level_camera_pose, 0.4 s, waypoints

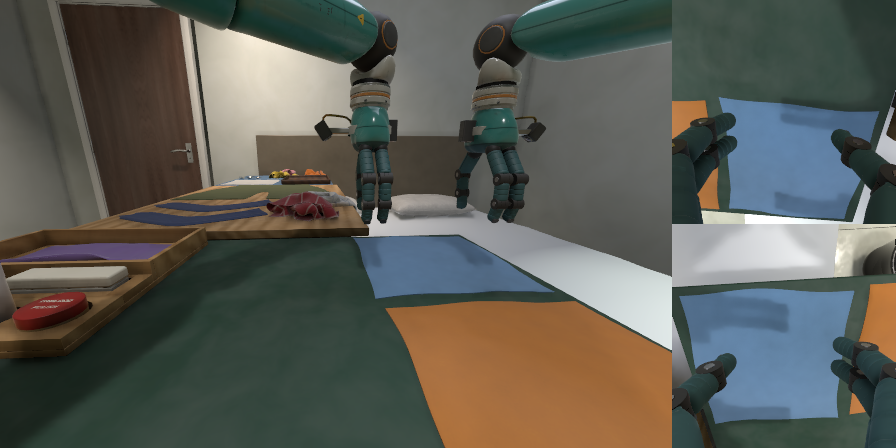R 240 80 417, 0 100 -2, 7 -2 -100, 88, tips 0 -53 145, 12 52 147, -12 52 147. L 51 80 407, 0 100 -4, -8 4 100, 88, tips 0 53 146, 12 -52 147, -12 -52 147. Base. Head 0 15. Camera 983, 0 26 97, 100 0 0
R560520354500600498507498400088t500500500i500500500m500500500 L513520352500600496492504600088t500500500i500500500m500500500 B500500500 E500500

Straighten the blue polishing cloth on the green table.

R566521355500600498508498400088m500500499 L517520352500600496492504600088t500501500
